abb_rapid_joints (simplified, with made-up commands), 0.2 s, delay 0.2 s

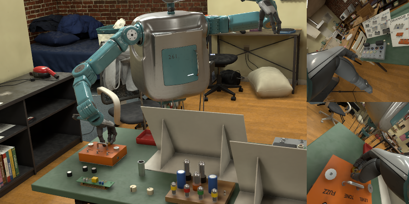R joints 15 60 -18 70 93 -98 -127, 301 -476 60, 0 0 -100, -45 89 0, 18, tips 16 30 124, 23 64 125, 6 63 125. L joints 95 66 -47 119 82 -105 47, 415 316 493, 0 0 -100, -100 0 0, 96, tips 15 12 123, 21 -106 124, 4 -106 125. Torso joints 387. Base. Camera 1996 -953 807, -88 37 -31, 41 91 -6
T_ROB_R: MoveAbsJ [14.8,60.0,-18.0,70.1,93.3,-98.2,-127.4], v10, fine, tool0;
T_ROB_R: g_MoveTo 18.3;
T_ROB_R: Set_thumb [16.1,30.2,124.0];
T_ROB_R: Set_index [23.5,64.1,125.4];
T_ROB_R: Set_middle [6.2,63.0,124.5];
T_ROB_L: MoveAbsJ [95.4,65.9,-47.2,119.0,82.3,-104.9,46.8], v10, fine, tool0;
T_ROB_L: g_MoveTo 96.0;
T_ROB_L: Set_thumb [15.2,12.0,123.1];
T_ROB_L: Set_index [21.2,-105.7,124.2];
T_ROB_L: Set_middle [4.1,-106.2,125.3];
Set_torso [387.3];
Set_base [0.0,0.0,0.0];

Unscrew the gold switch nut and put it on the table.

T_ROB_R: MoveAbsJ [29.4,59.2,-38.7,72.1,82.0,-106.6,-153.9], v500, fine, tool0;
T_ROB_R: g_MoveTo 3.5;
T_ROB_R: Set_thumb [14.1,44.2,120.0];
T_ROB_R: Set_index [22.5,57.1,123.4];
T_ROB_R: Set_middle [5.5,57.2,122.4];
T_ROB_L: MoveAbsJ [95.4,65.8,-47.2,119.1,82.3,-104.9,46.9], v10, fine, tool0;
